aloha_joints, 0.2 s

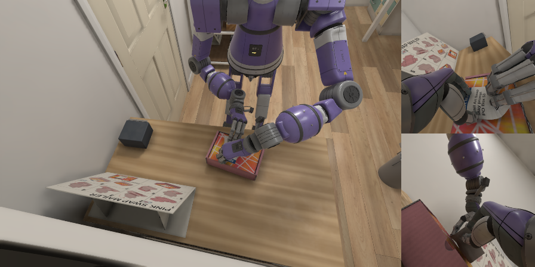R joints 9 19 -49 109 82 47 -98, 408 -25 100, 88 -10 -46, 47 29 83, 0, tips 16 40 124, 21 52 125, 4 50 125, -12 47 121. L joints 73 25 -69 86 76 -56 -21, 474 -40 81, -9 -8 -99, -31 95 -4, 41, tips 16 -17 124, 21 -71 125, 4 -75 125, -13 -75 122. Torso joints 479. Base. Camera 830 -5 828, -50 -20 -84, -23 97 -10
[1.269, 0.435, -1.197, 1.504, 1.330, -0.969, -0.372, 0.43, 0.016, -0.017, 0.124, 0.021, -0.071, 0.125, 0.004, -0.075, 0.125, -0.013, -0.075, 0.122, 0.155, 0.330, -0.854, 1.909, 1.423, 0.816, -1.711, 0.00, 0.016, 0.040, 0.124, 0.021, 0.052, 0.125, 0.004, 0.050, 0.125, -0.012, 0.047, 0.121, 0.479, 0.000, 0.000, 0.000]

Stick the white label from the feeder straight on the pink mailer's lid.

[1.243, 0.435, -1.200, 1.489, 1.330, -0.942, -0.398, 0.26, 0.016, -0.029, 0.123, 0.021, -0.068, 0.124, 0.004, -0.072, 0.125, -0.013, -0.075, 0.122, 0.157, 0.328, -0.851, 1.914, 1.428, 0.812, -1.718, 0.00, 0.017, 0.048, 0.122, 0.021, 0.049, 0.124, 0.004, 0.050, 0.125, -0.012, 0.047, 0.121, 0.478, 0.000, 0.000, 0.000]
